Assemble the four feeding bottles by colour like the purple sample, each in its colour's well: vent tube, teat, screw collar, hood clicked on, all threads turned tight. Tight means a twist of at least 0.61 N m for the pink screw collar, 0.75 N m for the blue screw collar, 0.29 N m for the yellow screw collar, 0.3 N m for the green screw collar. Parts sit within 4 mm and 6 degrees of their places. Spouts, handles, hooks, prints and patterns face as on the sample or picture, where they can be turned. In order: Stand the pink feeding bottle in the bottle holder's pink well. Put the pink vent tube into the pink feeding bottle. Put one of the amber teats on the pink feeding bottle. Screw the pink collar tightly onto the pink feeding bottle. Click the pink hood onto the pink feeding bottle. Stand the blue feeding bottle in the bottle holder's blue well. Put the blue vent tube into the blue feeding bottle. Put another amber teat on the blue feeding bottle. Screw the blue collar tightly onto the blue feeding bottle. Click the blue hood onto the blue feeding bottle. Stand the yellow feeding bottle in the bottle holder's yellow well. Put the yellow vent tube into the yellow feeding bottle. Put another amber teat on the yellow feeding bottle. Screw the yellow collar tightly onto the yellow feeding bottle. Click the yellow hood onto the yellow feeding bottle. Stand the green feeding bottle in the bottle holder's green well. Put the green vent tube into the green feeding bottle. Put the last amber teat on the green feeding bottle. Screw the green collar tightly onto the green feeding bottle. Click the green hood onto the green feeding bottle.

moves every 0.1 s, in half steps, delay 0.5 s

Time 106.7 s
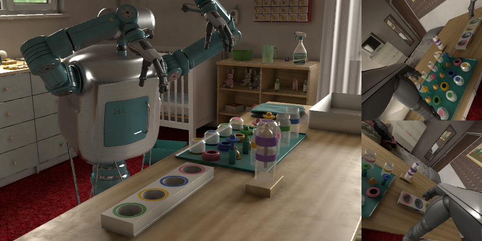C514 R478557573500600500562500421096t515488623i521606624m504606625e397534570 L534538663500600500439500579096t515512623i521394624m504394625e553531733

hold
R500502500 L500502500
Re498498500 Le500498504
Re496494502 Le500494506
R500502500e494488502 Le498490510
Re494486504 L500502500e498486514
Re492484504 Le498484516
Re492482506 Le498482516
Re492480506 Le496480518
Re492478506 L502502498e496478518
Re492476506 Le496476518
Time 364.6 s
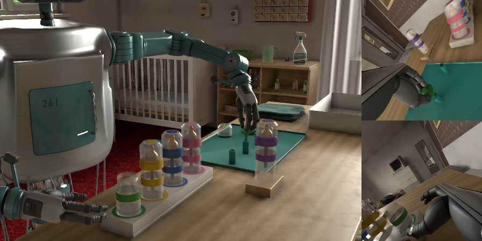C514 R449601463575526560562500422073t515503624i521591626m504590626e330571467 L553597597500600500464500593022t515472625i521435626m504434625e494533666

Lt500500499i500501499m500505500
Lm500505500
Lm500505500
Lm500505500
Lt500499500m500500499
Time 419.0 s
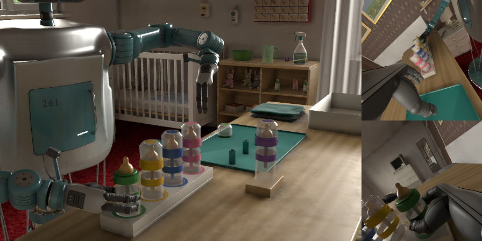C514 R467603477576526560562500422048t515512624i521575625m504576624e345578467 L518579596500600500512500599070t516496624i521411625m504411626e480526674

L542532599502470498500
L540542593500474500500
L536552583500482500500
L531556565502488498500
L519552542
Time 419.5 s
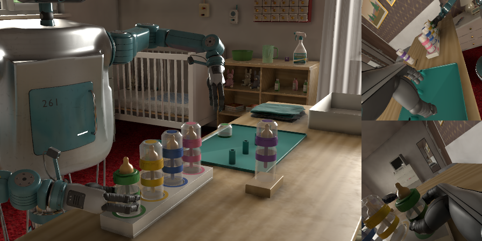C514 R467603477576526560562500422048t515512624i521575625m504576624e345578467 L530584623499600500484500599070t516496624i521411625m504411626e467527679

L510544520502498500500
L504532508
L502518502
hold
hold
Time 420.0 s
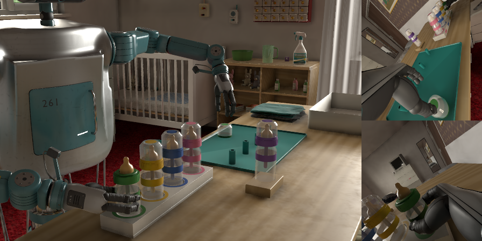C514 R467603477576526560562500422048t515512624i521575625m504576624e345578467 L540596646500600499465501594070t516496624i521411625m504411626e467532679

L500500500
Rt504542487m500485496
hold
hold
L500516498
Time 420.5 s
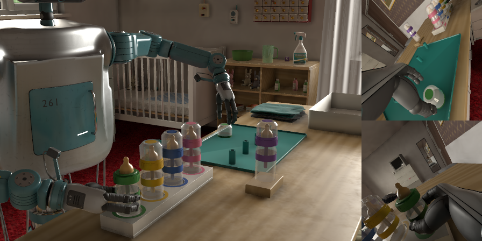C514 R467603477576526560562500422048t515512624i521575625m504576624e345578467 L541604649500600500464500593070t516496624i521411625m504411626e469535678

L498530498
L500536500
L500534500
L500528500
L500520500
L500512500
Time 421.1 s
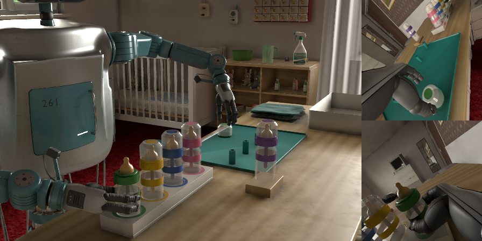C514 R467603477576526560562500422048t515513624i521575625m504576625e345578467 L541606649500600500464500593070t516496624i521411625m504411626e469535678

hold
hold
hold
hold
Lt499495500i500505500m500505500
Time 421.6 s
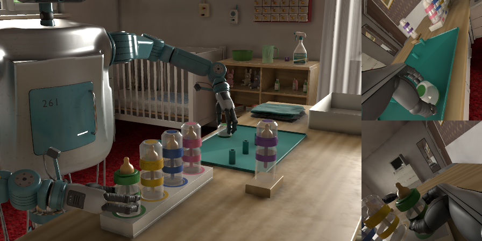C514 R467604477576526560562500422048t515513624i521575625m504576625e345578467 L541613649500600500464500593070t516496624i521411625m504411626e470539678

hold
Lt500495500i500505500m500505500
Lt500495500i500505500m500505500
Lt500496500i500505500m500505500
Lt500496500i500505500m500505500
Lt500496500i500505500m500505500
Lt500501500i500505500m500506500
Lt500499500i500501500m500501500
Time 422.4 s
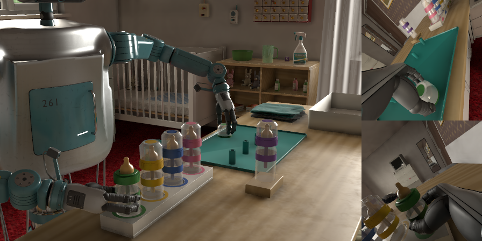C514 R467604477576526560562500422048t515513624i521575625m504576625e345578467 L541613649500600500464500593061t515492624i521415625m504416626e471539678

Lt500489499i500505499m500502499
Lt501477497i500510498m500504498
Lt502471495i500515497m500508498
L500492500t502474495i500516497m500509498
L500480500t502473494i499518496m500512497
L500462496
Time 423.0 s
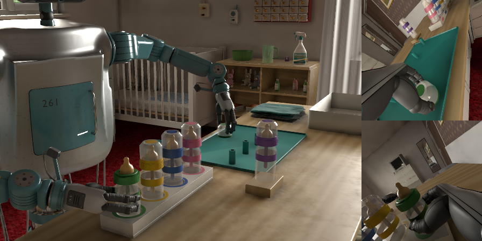C514 R467604477576526560562500422048t515513624i521575625m504576625e345578467 L541613649500600500464500593052t515490624i521423626m504423626e471539678

L500440490
L497424474
L493416452
L492420430
L490430414
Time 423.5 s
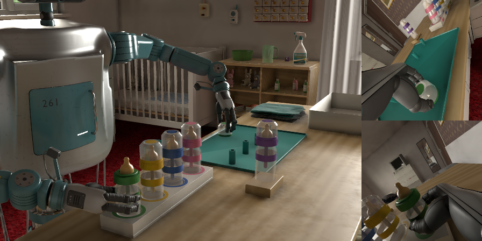C514 R467604477576526560562500422048t515513624i521575625m504576625e345578467 L541612649500600500464500593047t515484624i521423625m504422625e470538678

L486444404
L482454400
L480462396e522484493
L480468394e532488489
L478472393
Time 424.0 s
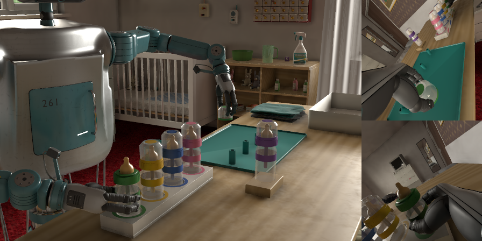C514 R467603477576526560562500422048t515513624i521575625m504576625e345578467 L540592639500600501464499593046t515484624i521423625m503423625e467530679

L475476391
L471478391
L468478393
L468478395
L466478395
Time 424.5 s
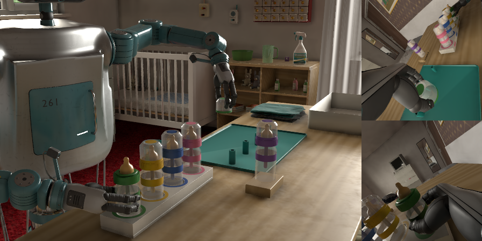C514 R467603477576526560562500422048t515513624i521575625m504576625e345578467 L536580613500600501464499593046t515484624i521423625m503423625e472523677

L464478395
L462478395
L460478397
L458478397t500474494i500518497m501511498
L456478399
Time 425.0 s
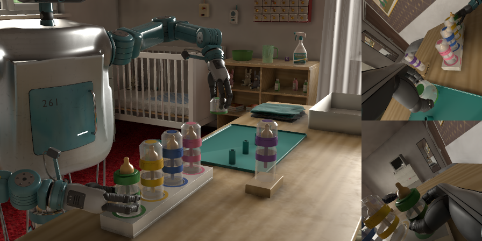C514 R467604477576526560562500422048t515513624i521575625m504576625e345578467 L528574584500600501464499593046t515484624i521423625m503423625e487521670

L452478399e571536382
L450478399e559522373
L448478401
L446478403498500500500
L444478405
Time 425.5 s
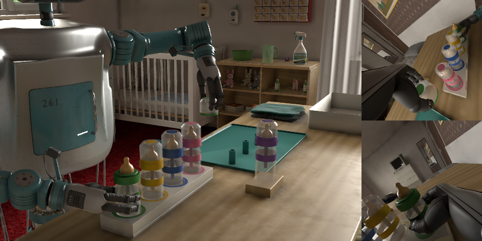C514 R467604477576526560562500422048t515513624i521575625m504576625e345578467 L518568557500600501464499593046t515484624i521423625m503423625e509530651

Rt502541487m501484496 L444478405t503474494
L442480405
L438480407
L436482406e473480381
L434488408e466478393
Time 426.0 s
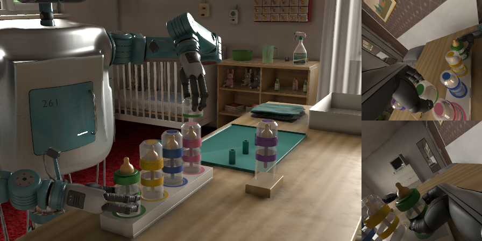C514 R467604477576526560562500422048t515513624i521575625m504576625e345578467 L505562530500600500464500593046t514485624i522424625m504423626e524537617

L434496410
L432508412
L432520414
L440540425
L451562441t503473494m501510497
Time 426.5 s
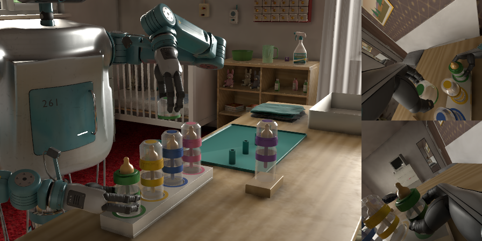C514 R467603477576526560562500422048t515513624i521575625m504576625e345578467 L489557505500600500464500593046t514485624i522424625m504423626e521534583

L469572463
L486568484
L496552496e500524502
L500536500
L500520500
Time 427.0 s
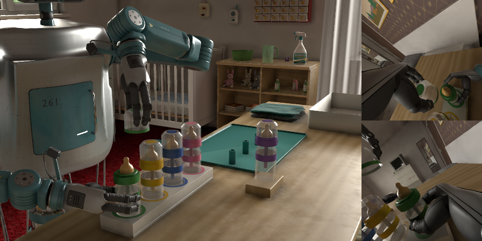C514 R467603477576526560562500422048t515513624i521575625m504576625e345578467 L471561482500600500463500593046t514485624i522424625m504423626e508533559

hold
hold
hold
L502500500
hold
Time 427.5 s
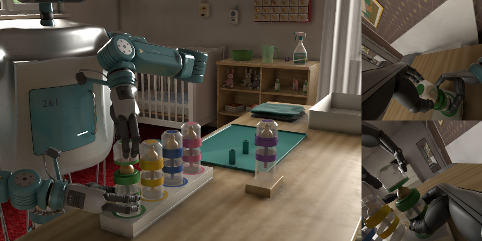C514 R467604477576526560562500422048t515513624i521575625m504576625e345578466 L467576477500600500464500593047t515485624i522424625m504423625e505541555

hold
Lt504472494i498518496
hold
L500504502t504460488i498525493m500515496
L498514502t504454484i499530491m501517495
L496520502t504452483i499532490m501519495
L498520502
L500516502
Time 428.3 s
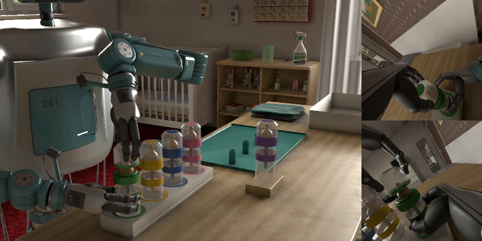C514 R467603477576526560562500422048t515513624i521575625m504576625e345578466 L467577477500600500464500593048t515486624i522423625m504423625e505541556

L500514500
L500514500t503452482
L500518500t501457486i500527492m501516495
L500520500502500500500t500462489i500524494m501514496
L500526500t501458487i500527493m501516496
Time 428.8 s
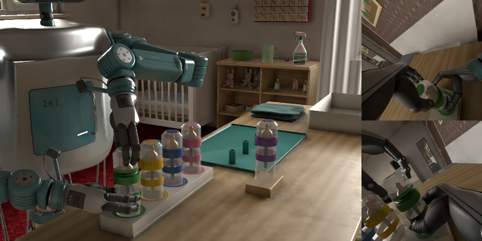C514 R467603477576526560562500422048t515513624i521575625m504576625e345578466 L467580478500600500464500593047t517486624i520424625m504423626e505543556

Rt504541488 L500530500t502453484i500530491m501517495
L500534502t503451482i500531490m500518494
L500538502
L500540500
L500542500
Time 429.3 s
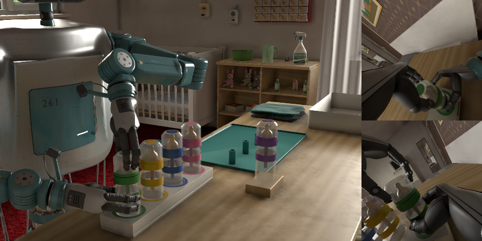C514 R467604477576526560562500422048t514513624i521575626m504576625e345578467 L467582478500600499464501593048t517486624i520424625m504424625e505545556

L500542502
hold
hold
L500536502
L500530502
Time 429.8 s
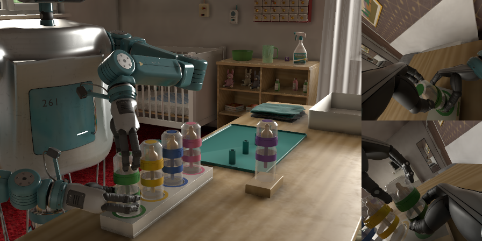C514 R467604477576526560562500421048t515513624i521575626m504576625e345578467 L467583477500600499463501593047t516487624i522426625m503425624e505546556

L500522502
L498514502
L498506502
L498500502
L500496502
L500492502
hold
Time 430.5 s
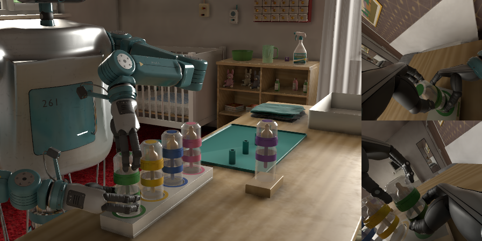C514 R467604477576526560562500422048t515513624i521575626m504576625e345579467 L467583477500600499463501593047t516488624i522426625m503425624e505546556

hold
hold
Rt502532493i499480495m500488497 L498500500t502462490i498523494m501513497
Rt500511499i500493499m500496499 L498502500t501486499i499508499m500505499e502496502
Rt500499500i500501500m500501500 Lt500501500i500499500m500499500e502494502
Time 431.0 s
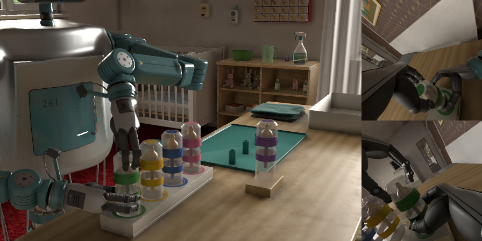C514 R467603478576526560562500422048t515513624i521575626m504576625e345578467 L467582478500600500463500593047t516487624i523425625m503425625e505545556

Rt500499500 L500498502t500501500
Rt500499500i500502500m500502500 L500486500t500501500i501498500m500498500
R498500498i500503500m500503500 L500468500t500501500i500498500m500498500
R490500492t500497499i500506500m500506500 L500448500t500505499i500495500m500495500
R480498484t500493500i500510500m500511500 L496434504t500507499i499489500m501489500
R467494473t500490500i500514500m500515500 L482428510t499510500i499485500m501485500
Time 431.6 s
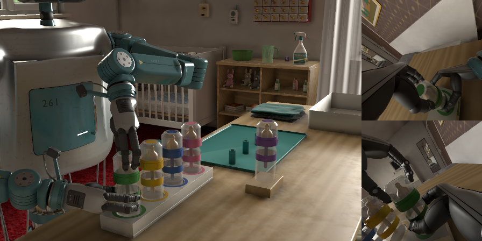C514 R467603477576526560562500422051t515510624i521576626m504576625e345578467 L467582478500600500464500593050t516489625i522424625m503424625e505544556

R455490465i500512499 L466428519t499508500i499487500m501488500
R447486459m500506500 L451440529i499494500e486460484
R445480455t500499500i500503500 L443456535t500501500e486454486
R447472457 L447470531e486452488
R451466461 L461480523e490466492
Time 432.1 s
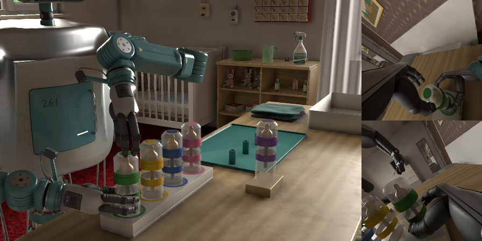C514 R465603476576526560562500422062t515506624i521583626m504583625e343577467 L466572478500600500464500593061t516494624i522418625m503417625e505539555

R463470469 L480492514e492484494
R474476479
R488486490 L500500500
hold
hold
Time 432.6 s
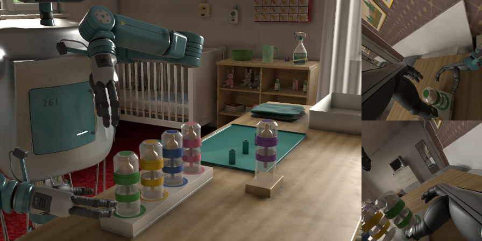C514 R452599465576526560562500422081t515499624i521595625m504594625e332569465 L454558485500600500464500593080t515501624i521406625m504406625e502528552

R500502500
hold
hold
hold
hold
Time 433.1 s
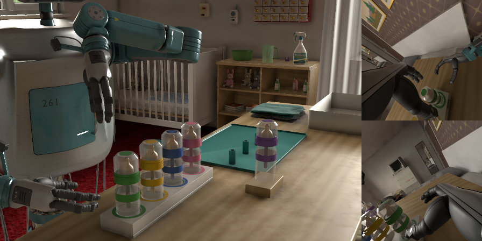C514 R446593460576526560562500422081t515499624i521595626m504594625e327563464 L452557487500600500464500593080t515501624i521406625m504406625e501526551

hold
hold
hold
hold
hold
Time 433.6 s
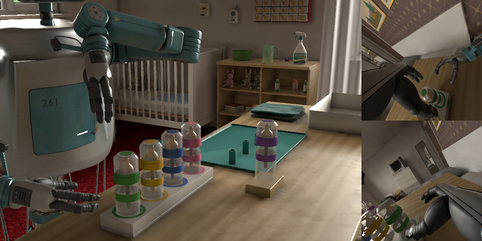C514 R446593460576526560562500422081t515499624i521595626m504594625e327563464 L452557487500600500464500593080t515501624i521406625m504406625e501526551

hold
hold
hold
hold
hold
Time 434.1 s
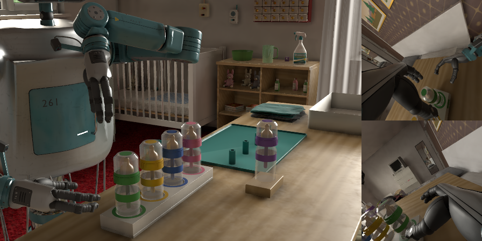C514 R446593460576526560562500422081t515499624i521595626m504594625e327563464 L452557487500600500464500593080t515501624i521406625m504406625e501526551

done
